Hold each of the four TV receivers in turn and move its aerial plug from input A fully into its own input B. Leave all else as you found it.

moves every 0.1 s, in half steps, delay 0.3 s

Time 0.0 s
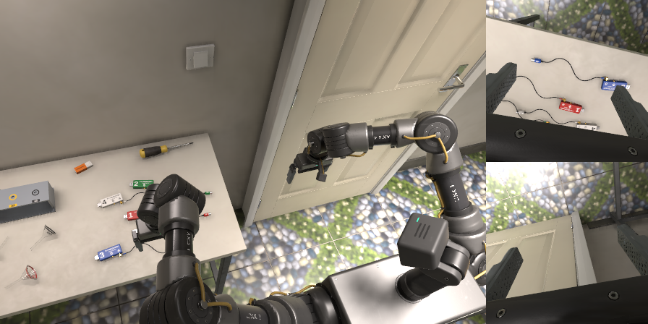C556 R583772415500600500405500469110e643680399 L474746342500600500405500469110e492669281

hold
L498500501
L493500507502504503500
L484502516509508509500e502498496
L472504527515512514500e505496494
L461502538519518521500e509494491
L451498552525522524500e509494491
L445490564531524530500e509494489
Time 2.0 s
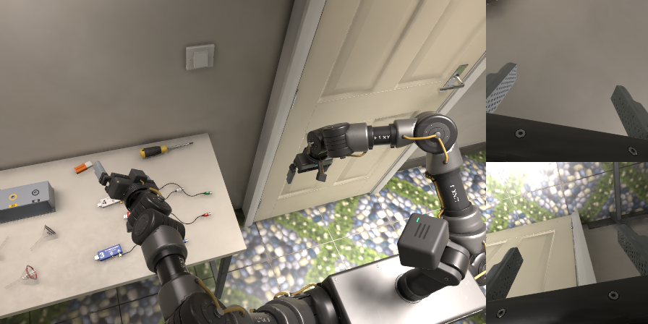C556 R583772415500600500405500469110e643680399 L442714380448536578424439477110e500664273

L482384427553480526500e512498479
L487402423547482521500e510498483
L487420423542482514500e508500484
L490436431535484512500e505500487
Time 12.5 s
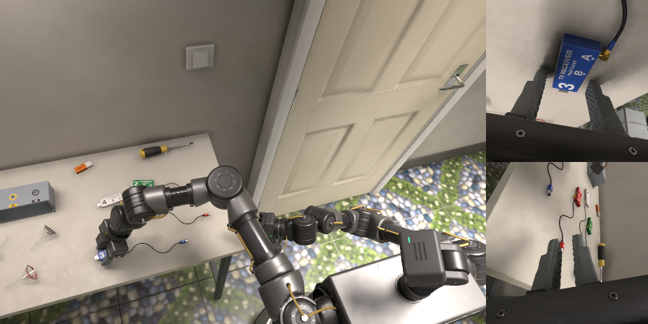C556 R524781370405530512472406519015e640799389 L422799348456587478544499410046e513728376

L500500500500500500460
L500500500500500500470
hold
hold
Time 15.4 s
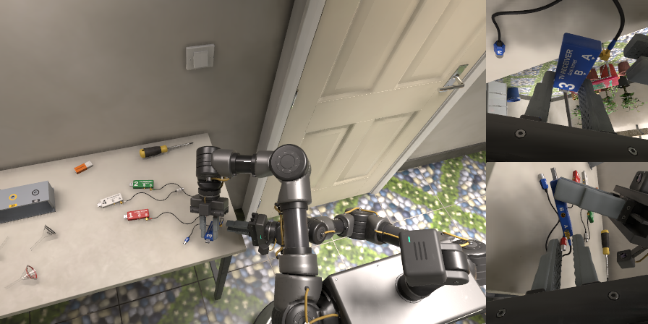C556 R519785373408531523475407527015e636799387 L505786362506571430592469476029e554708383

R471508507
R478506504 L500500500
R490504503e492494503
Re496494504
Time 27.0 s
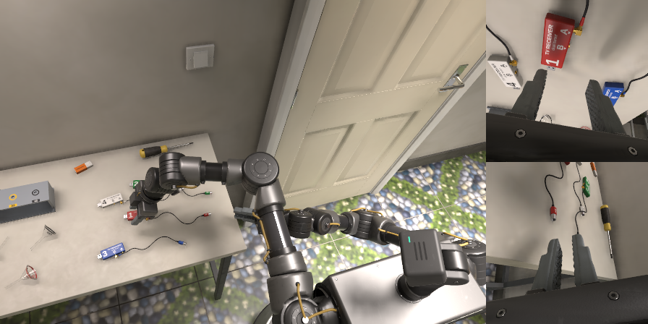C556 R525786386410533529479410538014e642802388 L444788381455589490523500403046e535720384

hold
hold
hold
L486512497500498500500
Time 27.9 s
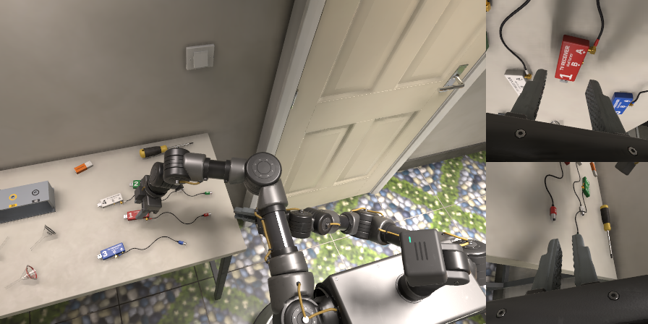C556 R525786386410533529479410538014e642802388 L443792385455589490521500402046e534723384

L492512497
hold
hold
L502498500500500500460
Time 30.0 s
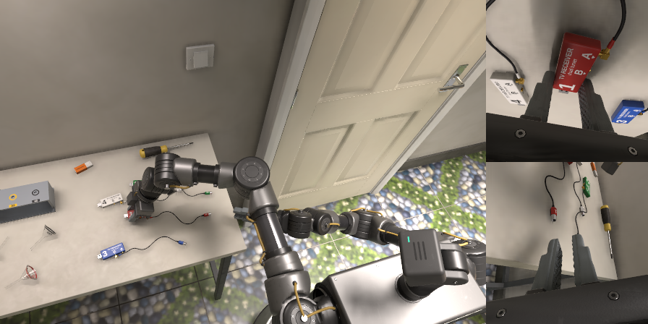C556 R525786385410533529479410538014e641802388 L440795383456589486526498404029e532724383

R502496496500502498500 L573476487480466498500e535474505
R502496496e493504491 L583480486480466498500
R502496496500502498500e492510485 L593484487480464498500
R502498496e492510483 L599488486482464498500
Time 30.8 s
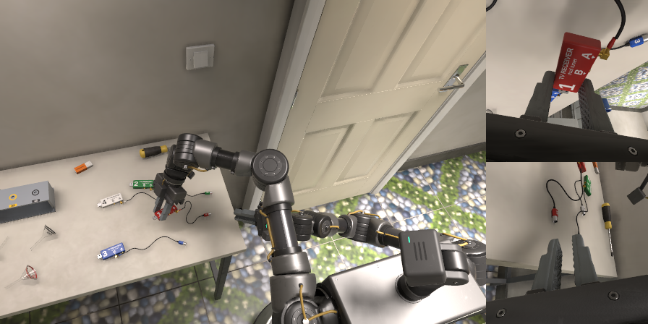C556 R525785383412535531478410539014e639803385 L466785379472582450564477427029e543716384

R502498496500502498500e494496501 L617500486482468498500
R502498496500502498500e494496501 L615502486481470496500
R502498496e496496500 L596502490486474497500
L568502493490482497500
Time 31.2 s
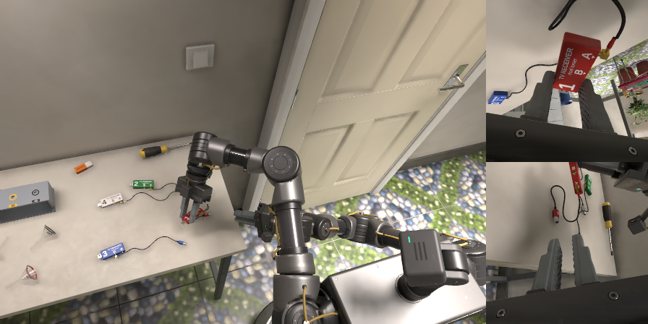C556 R525785382413537533477411538014e638802385 L489784376486575435578468447029e551711384

L536500496496490498500
R500500500
hold
hold
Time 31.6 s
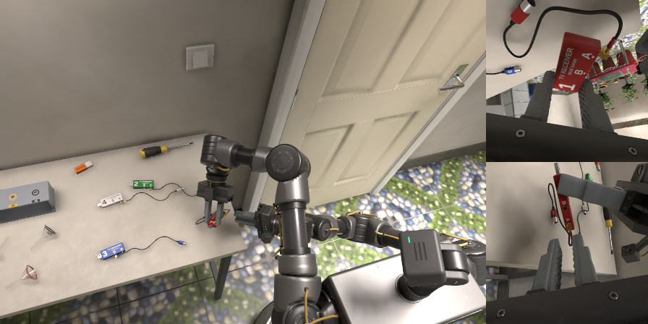C556 R525784382413537533476411539014e637802385 L509784373500567426586462465029e552705382

hold
hold
R488504503498504500500
R477508508 L500500500
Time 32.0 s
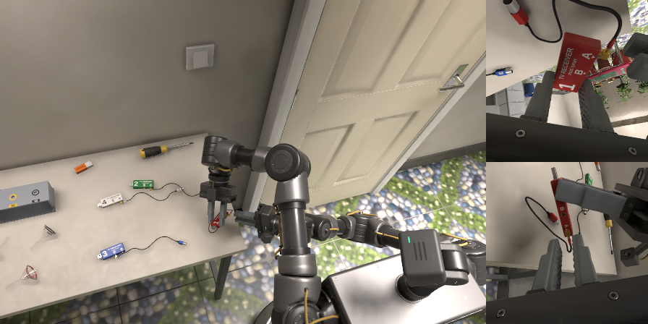C556 R525784382413537533476411539014e637802385 L510784373500567426586462466029e552705382

R473508511
R479506508
R490504503
R498502500
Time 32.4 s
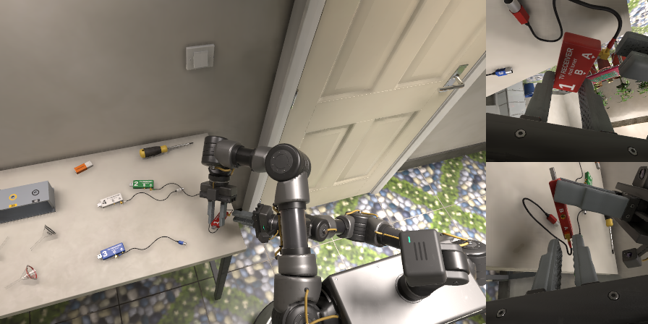C556 R523785382414538535477411540014e636800385 L510784373500567426586462466029e552705382

hold
R500500500500502500486
hold
R500500500500500500500
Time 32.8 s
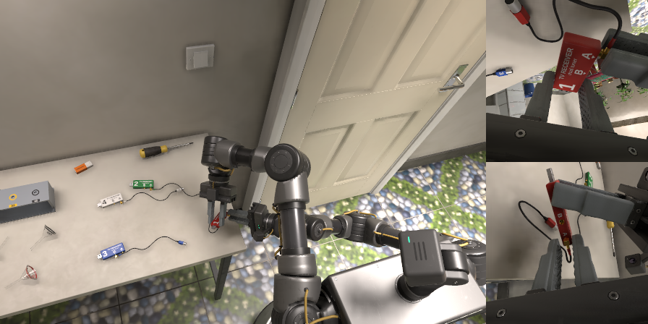C556 R520786384414538535477411540014e634800384 L510784373500567426586462466029e552705382

L500500500500498500500
hold
hold
hold
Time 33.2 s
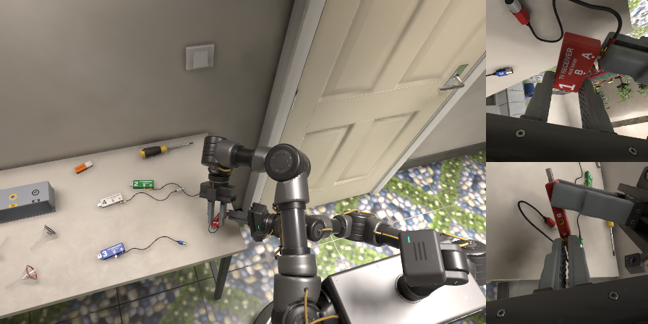C556 R520786384414538535477411540005e634799385 L510784373500567426586462466029e552705382

R506496497
R512494495
R515492492
R517492492 L500500500
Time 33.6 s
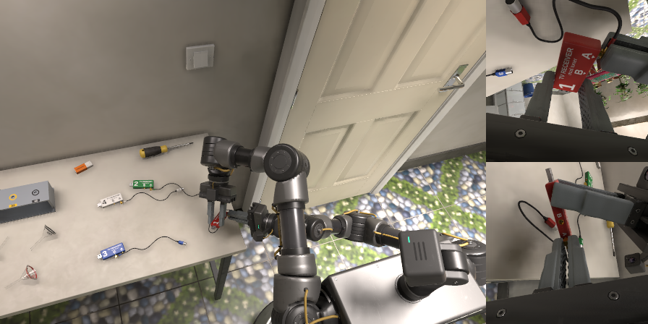C556 R520786384414538535477411540005e634800385 L510785373501567426586462466029e551705382

R509494493
R503494492
R492494483
R486494477
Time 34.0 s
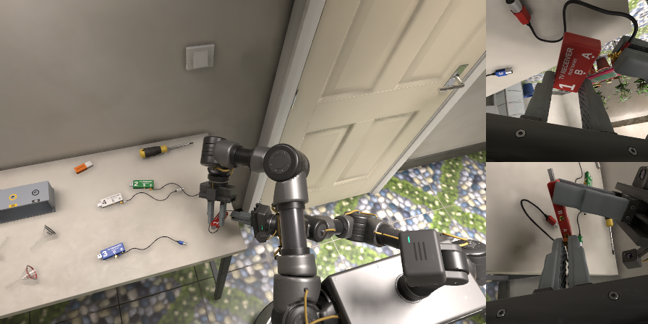C556 R523785382414538535477411540005e635800385 L510785373501567426586462467029e551705382

R482496480
R485498489
R490500497e492490505
R496500500e499492506
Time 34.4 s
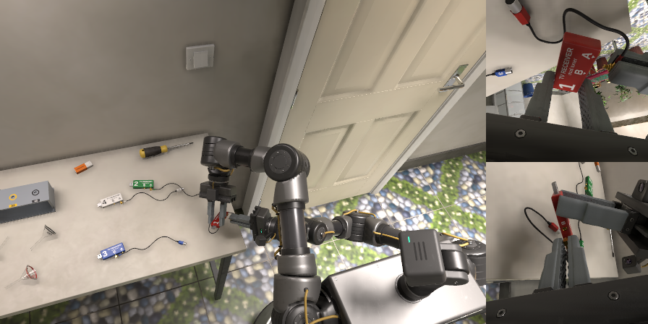C556 R521784379414538535477411540005e632798385 L510785373501567426586462466029e551705382

Re500496504
hold
hold
R498502502
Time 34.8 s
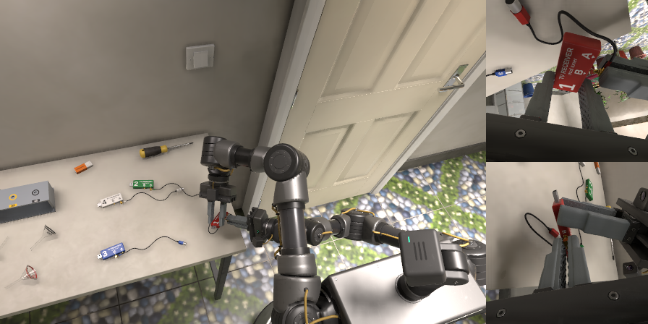C556 R519784378414538535477411540005e631797385 L510784373501567426586462466029e551705382

R494504503
R490504503
R490504503
R494502503
hold
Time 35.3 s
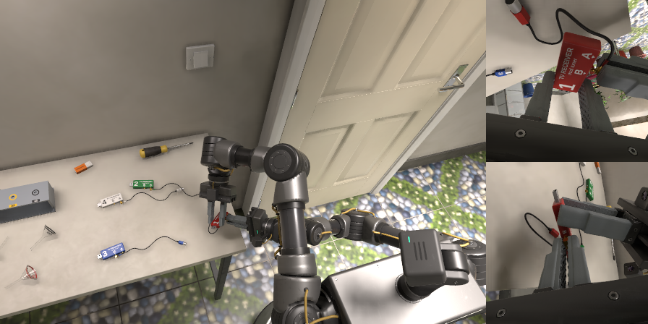C556 R518784379414538535477411540005e631797385 L510784373501567426586462466029e551705382

hold
R498502502500500500510
R498502500500500500509
hold
R498500500
hold
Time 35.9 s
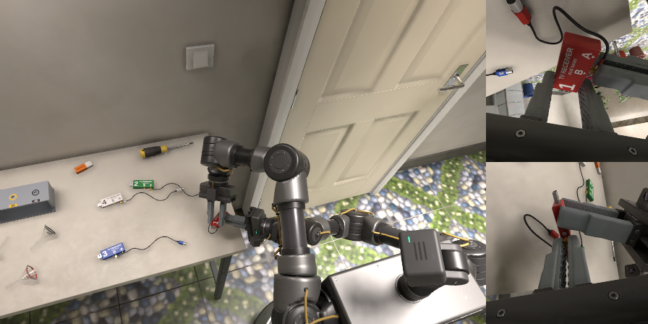C556 R518785379414538535477411540005e631797385 L509785373501567426586462467029e551705382

hold
hold
R508496497496502502500
R512494495492504503500
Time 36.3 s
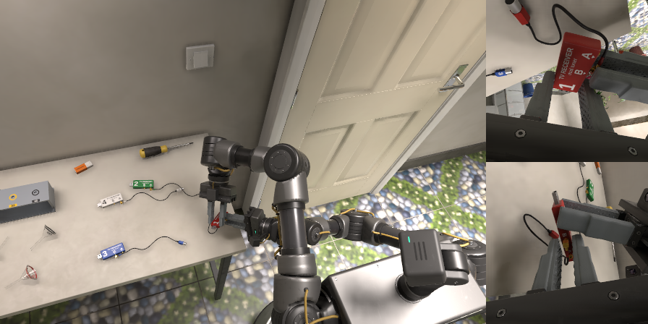C556 R517785379414538535477411540014e631797385 L510785373501567426586462466029e551705382

R513494493488504505500
R511494493488504505500
hold
hold
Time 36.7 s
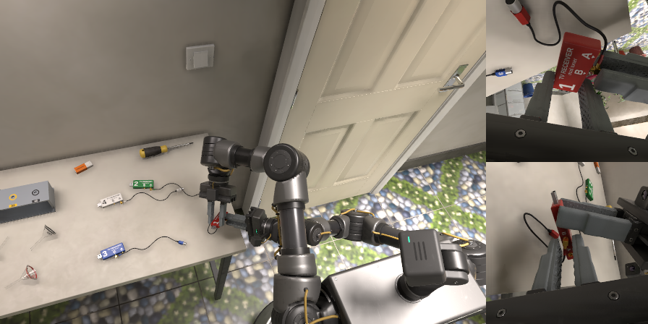C556 R518784379414538535479412542014e631797384 L510785373501567426586462466029e551705382

hold
R500500498
R500500498500500500486
hold
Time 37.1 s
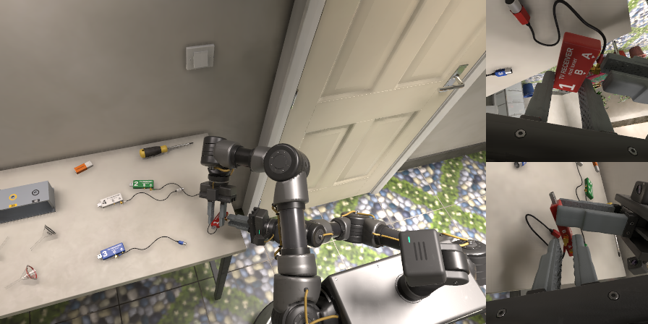C556 R520783378414537535482414547014e632799383 L510785373501567426586462466029e551705382

hold
hold
R500500500
R492502503
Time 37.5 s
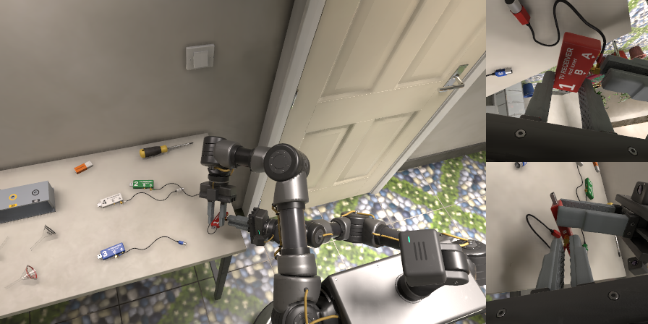C556 R520783378414537535482414547001e632799383 L510784373501567426586462466029e551705382

R484506504504498498500e492488505
R484506502535484486500e493468531
R492502501571468471500e496446557
R494502501597458462500
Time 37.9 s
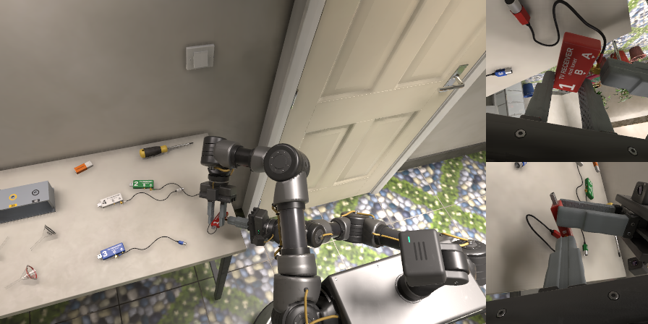C556 R519784378414537535482414547000e631798383 L510784373501567426586462466029e551705382

R494502503599456462500
R490506503575466470500
R487508507542482482500
R485510508517492492500
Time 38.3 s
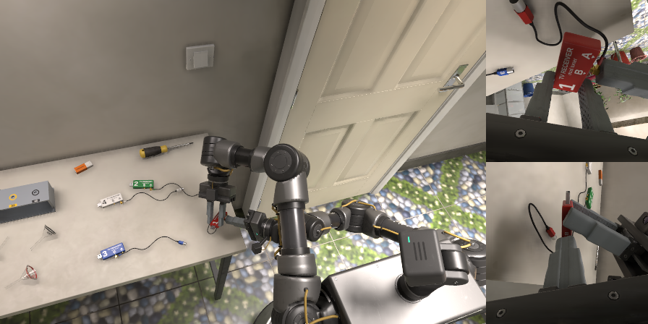C556 R518784378414537535459409496000e630785396 L509785373500568426587463467029e552705382

R483512510
R483512510
hold
hold
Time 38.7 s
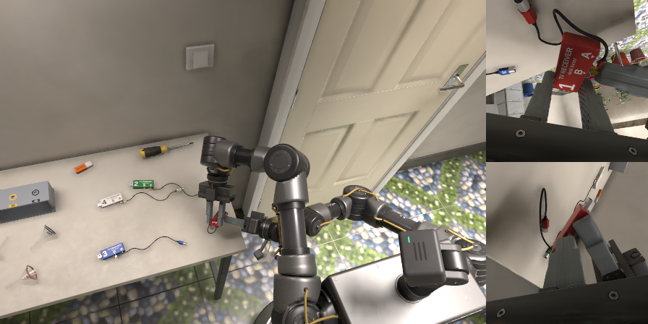C556 R517784378414537534452419467000e629780398 L508785374500568427587465467029e552705382

R488508505
hold
R496504502
R512496495e502500502
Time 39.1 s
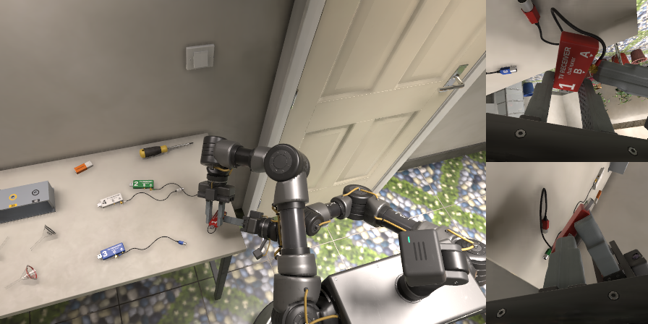C556 R516785379414537534452419466000e629780398 L508785374499568427588465467029e552705383

R525490489496502500514 L492496499501508494500
R529484491485506508500 L442496506508518497500
R526486499475510513500 L403498512514526501500
R515488511471512515500 L387500513516530500500
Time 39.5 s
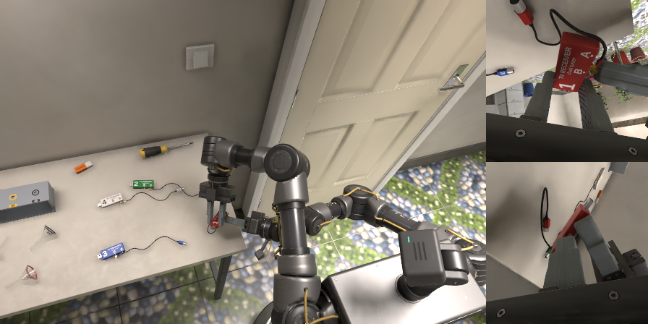C556 R519784378414537534452419467000e630781399 L509784373500568426586462465029e552705383

R504492522471512515500 L383500514518532502500
R497494530474512517500 L383500514518532502500
R490496539474512517500e514508503 L385500516520534504500
R484498544472510517500e510510497 L389504515520534502500
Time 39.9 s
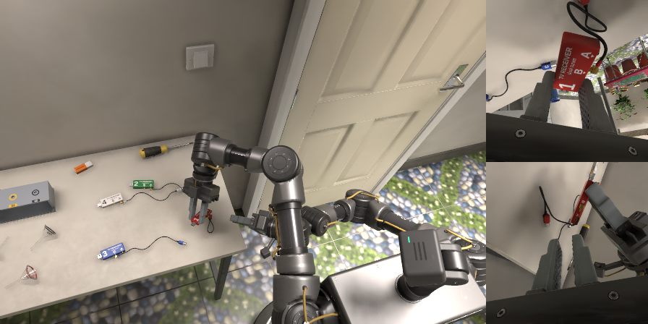C556 R522781379413536534457411484014e633786397 L491784376489574434579466449029e550710384

R480500542473510515500 L395506515520534502500
R483500536481508512500 L401510514518534502500
R490498521489504507500 L411512515519534504500
R497500510 L417516514520534504500
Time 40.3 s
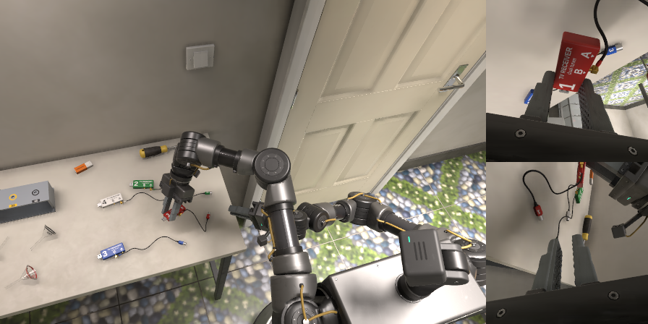C556 R520781388412532534468405507014e636789396 L466785379473583450563476426029e541716384

L429520513520534502500
L439526512520534502500e478514496
L449534511518534502500
L465544510518530502500
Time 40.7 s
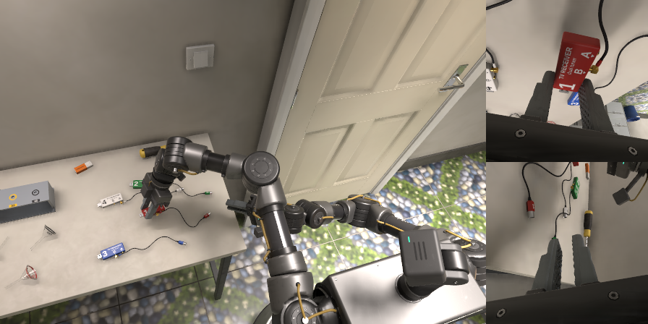C556 R518781391411531534471405513014e636791395 L451788381464587466547486413029e536719384

L477544508514524503500
L490534503
L498518500
L500506500
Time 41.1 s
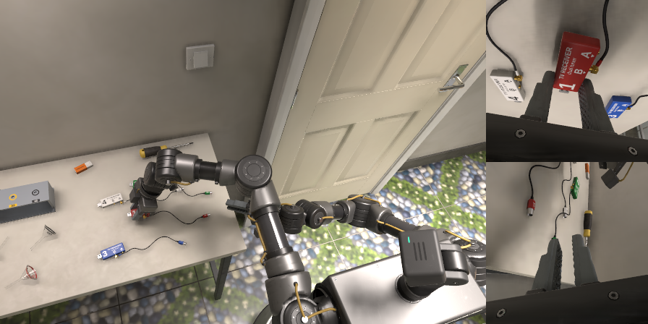C556 R518781391411531534471405513014e636791395 L442795384458590486527497404029e532723383

L500500500500500500517
L500500500
hold
hold
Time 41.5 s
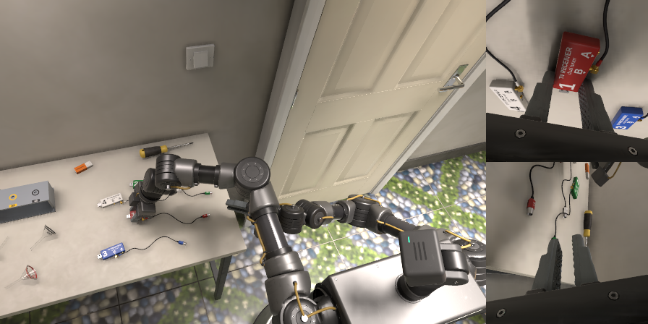C556 R518781391411531534471405513014e636791395 L441799384457590489524499403029e531726383

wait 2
L500478500
L496458502500498502500
L478444516499488506500
L455450533497478510500
